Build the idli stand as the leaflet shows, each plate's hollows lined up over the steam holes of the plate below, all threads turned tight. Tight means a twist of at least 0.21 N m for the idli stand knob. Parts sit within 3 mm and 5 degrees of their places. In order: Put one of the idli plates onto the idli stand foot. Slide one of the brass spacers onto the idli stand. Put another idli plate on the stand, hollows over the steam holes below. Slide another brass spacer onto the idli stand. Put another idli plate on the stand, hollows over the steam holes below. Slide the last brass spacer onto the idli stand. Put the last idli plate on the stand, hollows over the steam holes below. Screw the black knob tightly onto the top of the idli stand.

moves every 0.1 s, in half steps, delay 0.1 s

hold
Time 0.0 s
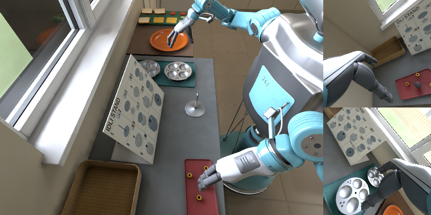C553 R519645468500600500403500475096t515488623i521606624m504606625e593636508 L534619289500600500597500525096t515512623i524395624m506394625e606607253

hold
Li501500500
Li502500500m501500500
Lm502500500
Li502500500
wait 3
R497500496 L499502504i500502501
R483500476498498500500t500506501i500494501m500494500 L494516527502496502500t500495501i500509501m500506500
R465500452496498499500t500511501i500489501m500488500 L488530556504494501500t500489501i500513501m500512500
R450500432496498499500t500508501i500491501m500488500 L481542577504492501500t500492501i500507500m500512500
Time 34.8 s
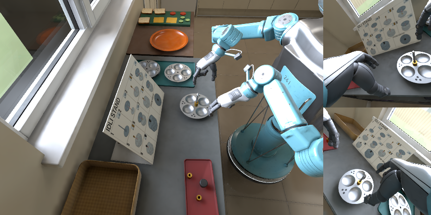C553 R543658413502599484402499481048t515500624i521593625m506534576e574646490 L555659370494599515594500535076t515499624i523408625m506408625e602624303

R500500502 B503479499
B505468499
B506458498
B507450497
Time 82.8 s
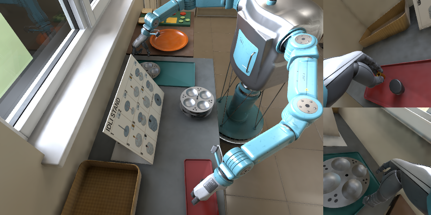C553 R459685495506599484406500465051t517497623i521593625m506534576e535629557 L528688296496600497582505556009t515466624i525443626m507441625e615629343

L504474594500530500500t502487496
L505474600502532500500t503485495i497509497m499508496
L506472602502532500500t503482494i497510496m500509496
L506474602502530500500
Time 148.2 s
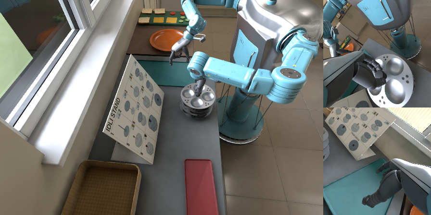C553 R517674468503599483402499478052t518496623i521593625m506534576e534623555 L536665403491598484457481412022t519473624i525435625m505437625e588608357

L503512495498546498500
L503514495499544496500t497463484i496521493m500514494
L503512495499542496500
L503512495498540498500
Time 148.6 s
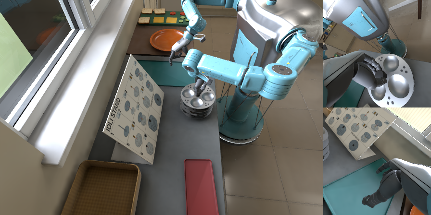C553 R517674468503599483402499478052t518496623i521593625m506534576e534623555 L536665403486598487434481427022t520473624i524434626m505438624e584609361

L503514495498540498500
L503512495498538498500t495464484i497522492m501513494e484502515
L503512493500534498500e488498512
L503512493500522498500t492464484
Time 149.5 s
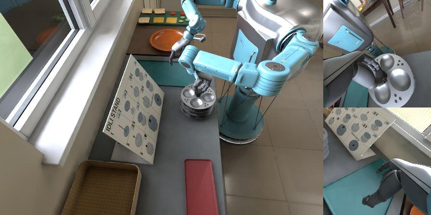C553 R517674468503599483402499478052t518496623i521593625m506534576e534623555 L537665403482598492414481452022t522473624i524433626m506438625e582608363

L502502498498502498500i500499500
L502484498t499502500i500499500m500499500
L501462496t499502500i500498500m500498500
L505448495t499504500i500496500m500496500
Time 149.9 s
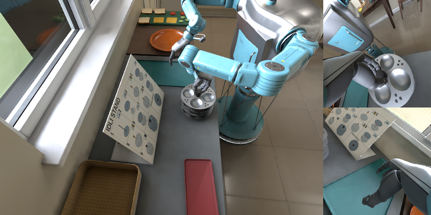C553 R517674467503599483402499478052t518496623i521593625m506534576e534623555 L537663403483598492414481453027t522475624i524431626m506435625e582607363

L515446494500496498500t497508500i500492500m501489500
L532454487500486498500t495512500i500488499m501484500e533476477
L549462476500474500500t495511500e549480462
L562466470500466500500t496507500e565488452
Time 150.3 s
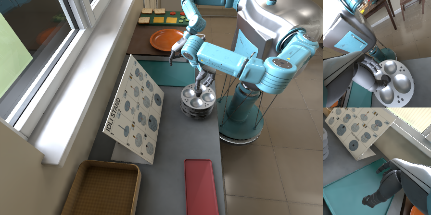C553 R517674468503599483402499478052t518496623i521593625m506534576e534623555 L542652400484598490417481447047t519484624i523421626m506423625e589602359

L566466470500466500500m500497500e570494453
L561470473500470498500e567496459
L549476476500474498500t499500500e558496471
L528486486
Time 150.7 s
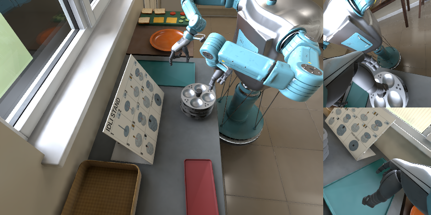C553 R517674467503599483402499478052t518496623i521593625m506534576e534623555 L555645394486598486432481429056t516489624i523418625m506418625e603601350

hold
L500500500
hold
hold
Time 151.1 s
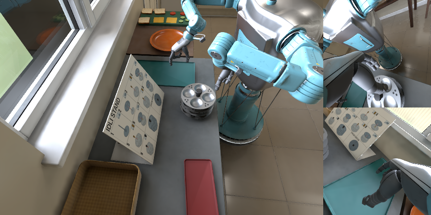C553 R517674467503599483402499478052t518496623i521593625m506534576e534623555 L558644393487598486434481427056t515489624i523418625m506418625e604601349

hold
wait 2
L500500500500498500500
hold
hold
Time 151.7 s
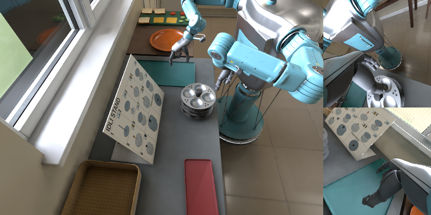C553 R517674467503599483402499478052t518496623i521593625m506534576e534623555 L557644393487598486435481426056t515489624i523418625m506418625e604601349

hold
hold
hold
hold
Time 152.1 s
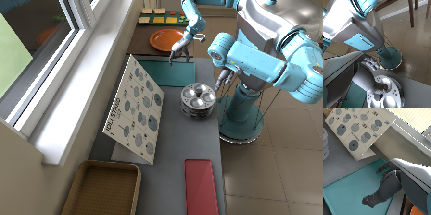C553 R517674467503599483402499478052t518496623i521593625m506534576e534623555 L557644393487598486435481426056t515489624i523418625m506418625e604601349

hold
hold
hold
hold
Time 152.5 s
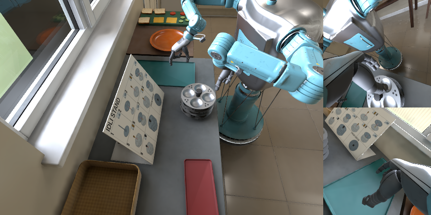C553 R517674467503599483402499478052t518496623i521593625m506534576e534623555 L557644393487598486435481426056t515489624i523418625m506418625e604601349

done
